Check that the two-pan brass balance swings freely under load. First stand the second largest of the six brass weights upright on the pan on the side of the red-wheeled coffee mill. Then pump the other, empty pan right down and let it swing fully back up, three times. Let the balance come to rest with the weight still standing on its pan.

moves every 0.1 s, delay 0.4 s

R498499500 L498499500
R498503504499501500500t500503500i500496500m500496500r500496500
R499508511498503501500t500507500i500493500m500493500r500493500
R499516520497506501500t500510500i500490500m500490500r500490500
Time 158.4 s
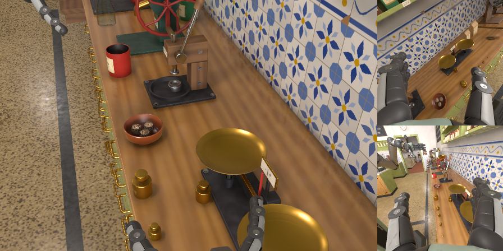C538 R500600324487508599599501513126t500425645i523574647m500574647r477574647e435611234 L439581459591534475462541417126t500576645i523426647m500426647r477426647e330614490

R499523529495508501500t500511500i500490500m500490500r500490500
R498528535494510502500t500509500i500490500m500490500r500490500
R497530539493511503500t500507500i500489500m500489500r500489500
R497531540493512503500t500506499i500489499m500489499r500489499
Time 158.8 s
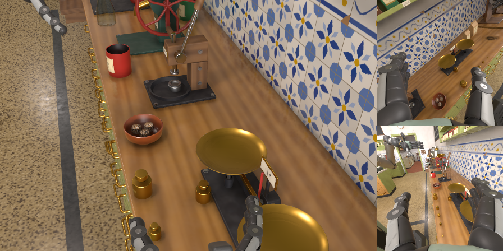C538 R500606331493511599600503507115t500432646i523565647m500565647r477565647e434615236 L439581459591534475462541417126t500576645i523426647m500426647r477426647e330614490

R496532540493512503500t500506499i500489499m500489499r500489499
R495533540493512502500t500507500i500489500m500489500r500489500
R494533541492512502500t500508499i500495500m500495500r500495500
R493531541492511503500t500509499i500495500m500495500r500495500
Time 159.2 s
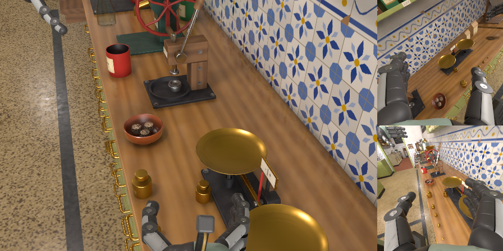C538 R500618346506520598600506493096t500440646i523554647m500554647r477554647e432625241 L439581459591534475462541417126t500576645i523426647m500426647r477426647e330614490

R492532542493511503500t500510500
R492531542493512502500t500501500i500497500m500497500r500497500
R491532541492512502500t500511500i500492500m500492500r500492500
R490532542492512503500t500501500i500500501m500500501r500500501
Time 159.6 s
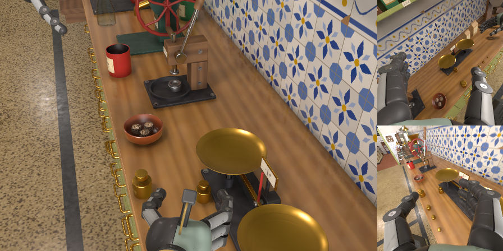C538 R498633364521532593597508475079t500448645i523545646m500545646r477545646e432635249 L438581459591534475462541417126t500576645i523426647m500426647r477426647e330614490

R490531541493512503500t500503500i500501500m500501500r500501500
R490532541493511502500
R491532540492511502500e495520542
R493532540492512503500e495517543
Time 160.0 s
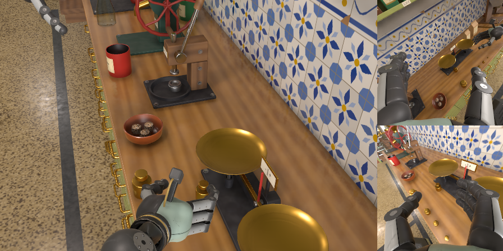C538 R495647382535542584590508458067t500455645i523540647m500540647r477540647e432645263 L438581459591534475462541417126t500576645i523426647m500426647r477426647e330614490

R495534541493512503500e496513543
R498535539493511502500e500508540
R501535537493511502500e507501539
R504531531493510502500e511496536
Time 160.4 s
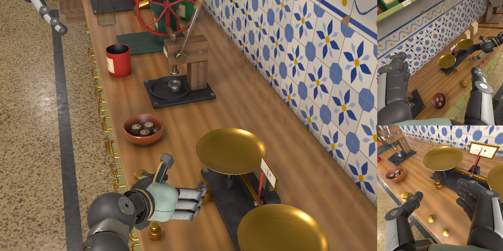C538 R492663402547554570581506441070t500455645i523543646m500543646r477543646e430654282 L438581459591534475462541417126t500576645i523426647m500426647r477426647e330614490

R508525523495509501500e512494531
R508518515497506501500e509495523
R507512509498504501500
R505506504498503500500
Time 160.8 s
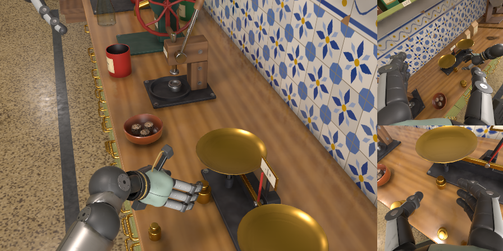C538 R493678417555562556571502429070t500455645i523543646m500543646r477543646e432655298 L438581460591534475462541417126t500576645i523426647m500426647r477426647e330614490

R501502501 L499499498
hold
hold
hold
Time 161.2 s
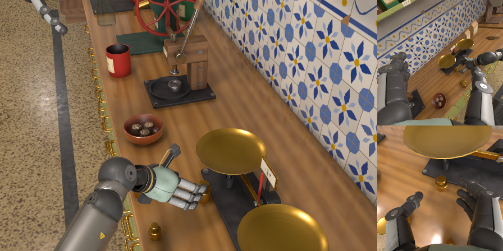C538 R496683421557564551566500425070t500455645i523543646m500543646r477543646e435654306 L438581459591534475462541417126t500576645i523426647m500426647r477426647e330614490

hold
R499498498
hold
hold
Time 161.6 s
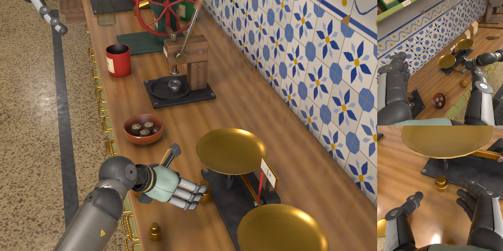C538 R496683421557564550566500425070t500455645i523543646m500543646r477543646e435653306 L438582459591534475462541417126t500576645i523426647m500426647r477426647e330614490

R500500499
R504505502
R508510506t500502500i500498500m500498500r500498500
R512516510t500505500i500495500m500495500r500495500
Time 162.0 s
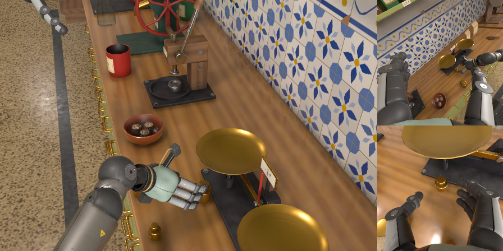C538 R496682421558564551566500425070t500455645i523543646m500543646r477543646e435653306 L439582459591534475462541417126t500576645i523426647m500426647r477426647e330614490

R515520512
R513518510t500505500i500495500m500495500r500495500
R510513508t500505500i500495500m500495500r500495500
R508510506t500505500i500495500m500495500r500495500
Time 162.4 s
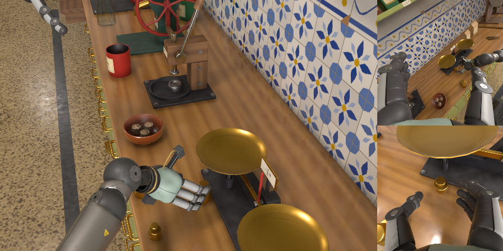C538 R500688425558564550566500425066t500457645i523540646m500540646r477540646e435653309 L439582459591534475462541417126t500576645i523426647m500426647r477426647e330614490

R506508504t500505500i500495500m500495500r500495500
R503505502t500505500i500495500m500495500r500495500
R501501500t500505500i500495500m500495500r500495500
Rt500505500i500495500m500495500r500495500
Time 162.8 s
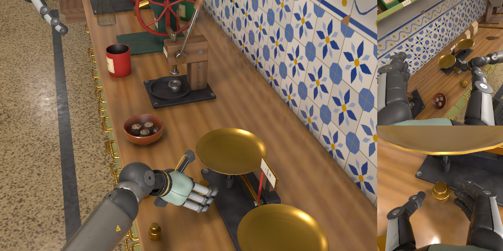C538 R505694429558564550566499425055t500462645i523535646m500535646r477535646e436651316 L439582459591534475462541417126t500576645i523426647m500426647r477426647e330614490

Rt500505500i500495500m500495500r500495500
Rt500505500i500495500m500495500r500495500
Rt500505500i500495500m500495500r500495500
Rt500505500i500495500m500501500r500495500
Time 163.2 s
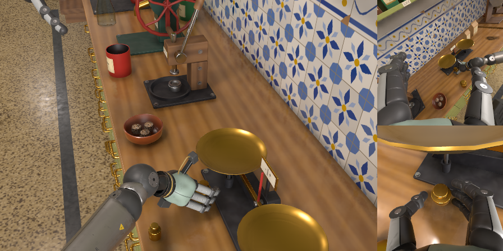C538 R506696429558564550566499425046t500466645i523530647m500530647r477530647e436651317 L439582459591534475462541417126t500576645i523426647m500426647r477426647e330614490

Rt500506500i500495500m500501500r500495500
Rt500506500i500495500r500495500
Rt500500499i500495500r500500499
Ri500495500
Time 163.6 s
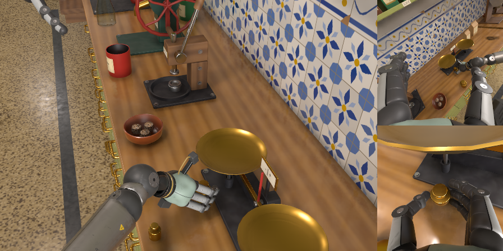C538 R506695429558564550566499425039t500472645i523524647m500528647r477524647e436651317 L439582459591534475462541417126t500576645i523426647m500426647r477426647e330614490

Rt500499499i500495500r500500499
Ri500495500
Ri500495500r500501500
Ri500495500
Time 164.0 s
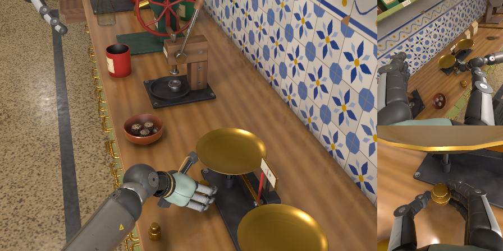C538 R506695429558564550566499425039t500473645i523519647m500529647r477525646e436651317 L438582460591534475462541417126t500576645i523426647m500426647r477426647e330614490

Ri500495500
Rt500505499i500498499m500497499r500498500
Rt500514496i500494497m500492498r500493499
R498498498
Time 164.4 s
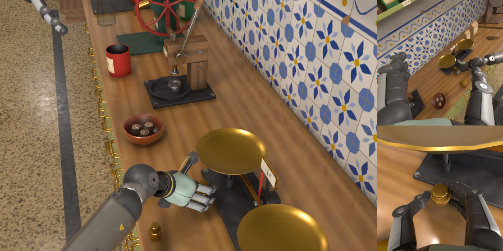C538 R506695429558564550566500425039t500472645i523514647m500529647r477526646e436651317 L439582459591534475462541417126t500576645i523426647m500426647r477426647e330614490

R495494496t500515495i500492496m500491498r500492498
R490489492t500517494i500491496m500489497r500491497e501501490
R485480488501500500500t500520493i500491496m500487497r500490497e500503484
R481472485t500522491m500484496r500490497e498504482
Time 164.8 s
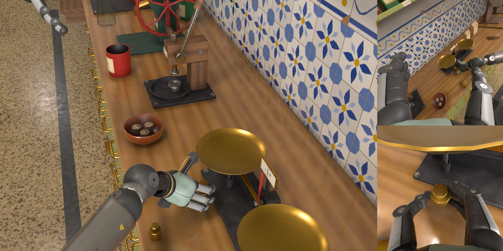C538 R505695429557565550566499425036t500475644i523512646m500528646r477524646e436651317 L439582460591534475462541417126t500576645i523426647m500426647r477426647e330614490

R479462485t500524490i500492497m500483495r500488497e497504483
R481453486t500525489m500482495r500488496e498503488
R487448490t500526489i500490497m500480495r500486496e498501497
R494445495i500491497m500479494e498500509
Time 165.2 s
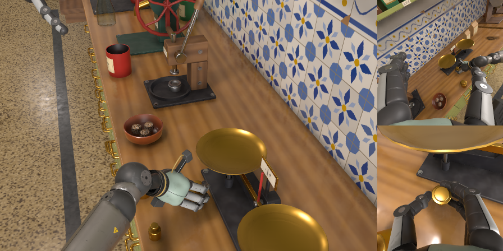C538 R500689425557564551566500425034t500476644i523509645m500528647r477522646e435653310 L439582459591534475462541417126t500576645i523426647m500426647r477426647e330614490

R503445501e499498521
R511450507
R524461515
R535474522
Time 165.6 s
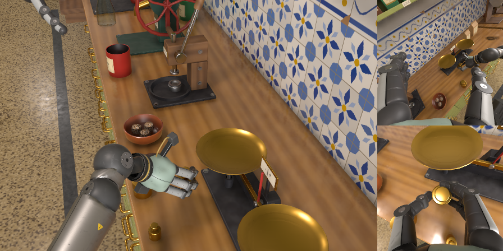C538 R494666421557564551566500425034t500477644i523508645m500529647r477522646e434653308 L439582459591534475462541417126t500576645i523426647m500426647r477426647e330614490

R540488525i500492497r500485495
R540499525
R536511521e519476520
R527518516e515481513
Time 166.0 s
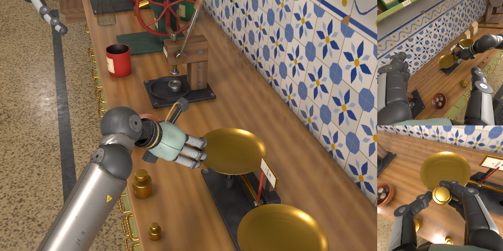C538 R504652427557565551566500425034t500477644i523508645m500529647r477522646e436649322 L438582460591534475462541417126t500576645i523426647m500426647r477426647e330614490

R516520509
R506517504i500494497
R502514500
R501512499
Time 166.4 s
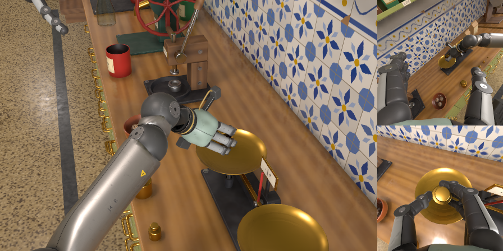C538 R520657437557565550566500425034t500477644i523507645m500529647r477522646e443640331 L439582460591534475462541417126t500576645i523426647m500426647r477426647e330614490

R500513498
R500511499
R499505498
hold
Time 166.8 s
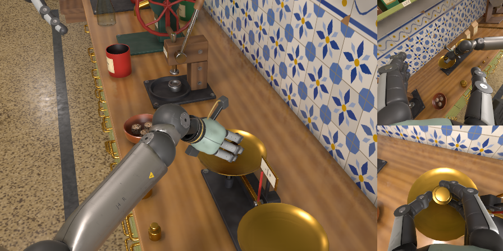C538 R522665439557564551566500425034t500477644i523507645m500529647r477522646e443639332 L438581459591534475462541417126t500576645i523426647m500426647r477426647e330614490

R499504498
hold
R499505498t500519493i500496499m500483496r500488497
R499502498t500507498i500499500m500494499r500496499
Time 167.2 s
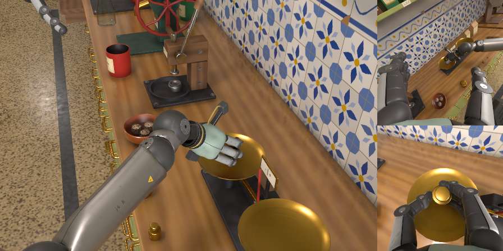C538 R522667439558564551566500425034t500477644i523507645m500529647r477523646e443640332 L438581459591534475462541417126t500576645i523426647m500426647r477426647e330614490

R499499498t500499500i500501500m500501500r500501500
R499498498
Rt500499500i500501499m500501500r500501500
Rr500501500
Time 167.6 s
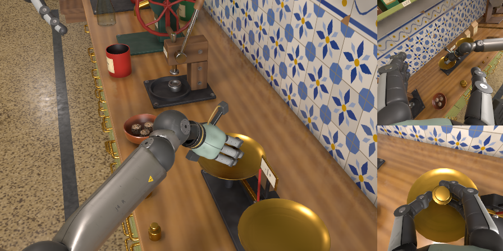C538 R522667439558564551566500425035t500477644i523507646m500529647r477523646e443640332 L438582459591534475462541417126t500576645i523426647m500426647r477426647e330614490

Rt500498500i500502499m500503500r500503500
Rt500493500i500510500m500506500r500507500
Rt500487500i500520500m500509499r500510500
Rt500483500i500522500m500511499r500512500
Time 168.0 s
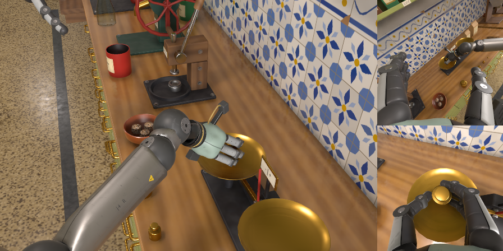C538 R522666439557564551566500425039t500475644i523510646m500531647r477525646e443640332 L439582460591534475462541417126t500576645i523426647m500426647r477426647e330614490

Rt500485501i500528500m500511500r500512501
Ri500519500m500510500r500510500
Ri500511500m500505500r500506500
Rt500498500i500503501
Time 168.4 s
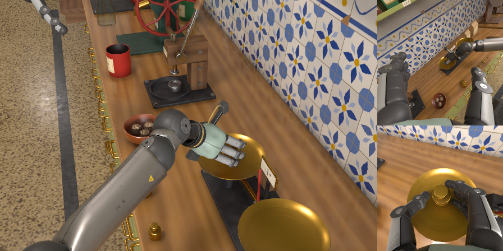C538 R522666439557564551566500425056t500465644i523526646m500539646r477534646e443640332 L439582459591534475462541417126t500576645i523426647m500426647r477426647e330614490

Ri500500501m500499500
R499498498m500498500
R496493495m500497500
R491488491m500497500
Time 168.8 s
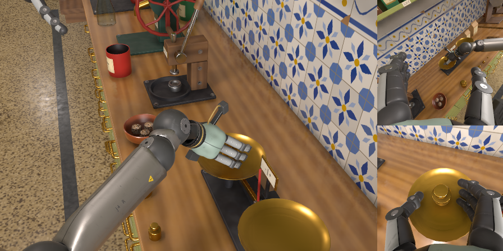C538 R522666439557564551566500425074t500455645i523544646m500547647r477543646e443640332 L439582460591534475462541417126t500576645i523426647m500426647r477426647e330614490

R486483487m500497500e498506490
R482478484e497508488
R480471478m500499500
R480469472500501501500t500502500i500498500m500498500r500498500
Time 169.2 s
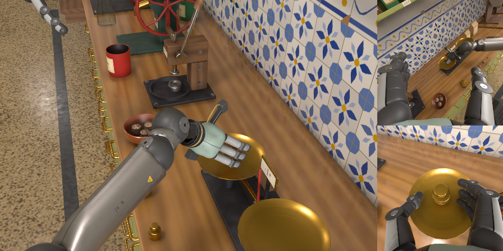C538 R520663437557564551566500425071t500455645i523543647m500544647r477543646e442641331 L439582460591534475462541417126t500576645i523426647m500426647r477426647e330614490

R492474464498503503500t500505500i500495500m500495500r500495500
R507484457497506505500t500508500i500492500m500492500r500491500
R519493455496507506500t500511500i500489500m500489500r500489500
R525498455496507506500t500512500i500488500m500488500r500488500
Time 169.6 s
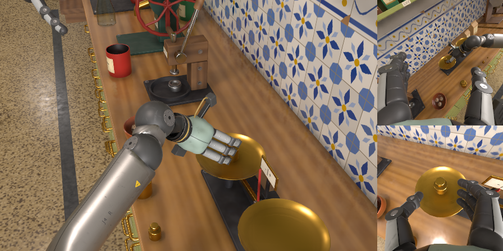C538 R512651427558565550565500424069t500456645i523542647m500543647r477542646e439646325 L438582459591534475462541417126t500576645i523426647m500426647r477426647e330614490

R526498456496507506500t500512500i500488500m500488500r500488500
R526499455496507506500t500512500i500488500m500488500r500488500
R525498455496507506500t500512500i500489500m500489500r500489500
R525499456496508506500t500508498i500496499m500496499r500497499
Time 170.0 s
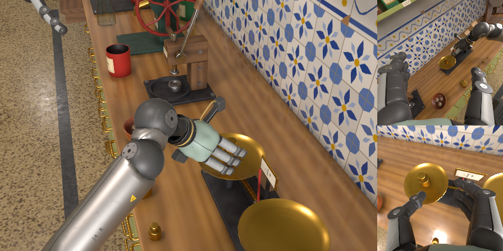C538 R519649411557571542559501419051t500465645i523533647m500533647r477532647e435649326 L439582459591534475462541417126t500576645i523426647m500426647r477426647e330614490

R526500456496508506500t500501500i500499500m500499500r500499500
R525502457496507506500t500502500i500498500m500498500r500498500
R521509463496507505500t500504499i500497499m500498500r500498500
R516517471497506504500t500515495i500492498m500493498r500493498
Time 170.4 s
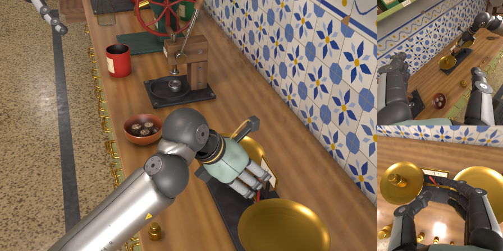C538 R531649392554578532550501413026t500477645i523521647m500521647r477520646e437647327 L438581459591534475462541417126t500576645i523426647m500426647r477426647e330614490

R509519482t500502500i500498500m500498500r500498500
R504516492t500504499i500498500m500497500r500497500e504500490
R500509497t500495502i500502501m500501501r500502501
R499502498t500496502r500501501
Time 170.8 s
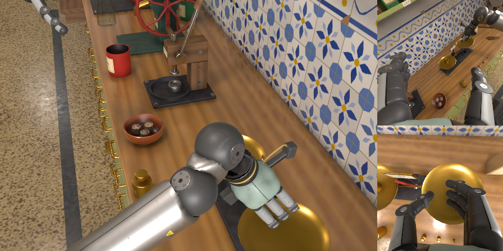C538 R541654375550584522540500408016t500484643i523517646m500517646r477517645e442644324 L439582459591534475462541417126t500576645i523426647m500426647r477426647e330614490

R499500499500500500500
R499499499
R499500499
R499507499
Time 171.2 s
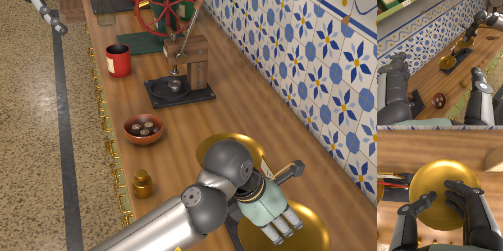C538 R542658374550584522540500408017t500482644i523517646m500517646r477517646e442645322 L439581459591534475462541417126t500576645i523426647m500426647r477426647e330614490

R499515498
R499521498
R499525499
R499526499
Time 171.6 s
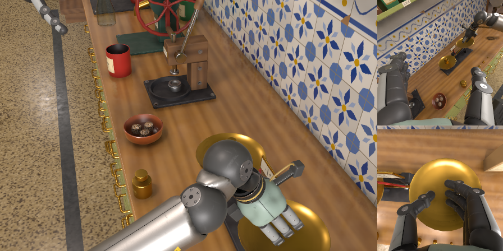C538 R542660374550584522540500408019t500480645i523518646m500517646r477518647e442645321 L439582460591534475462541417126t500576645i523426647m500426647r477426647e330614490

R499521499
R499513499r500502501
hold
hold
